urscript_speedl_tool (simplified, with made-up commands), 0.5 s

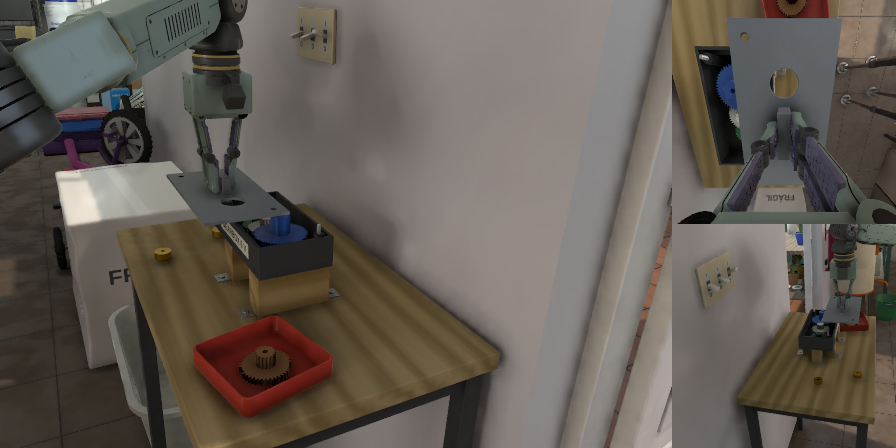R -161 243 766, -1 100 0, -89 -1 -46, 14. Camera 1214, 1 38 93, 100 -3 0

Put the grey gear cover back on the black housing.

speedl(in_tool([-0.024, -0.135, 0.036, 0.00, 0.00, 0.00]), a=5)
rq_move(236)
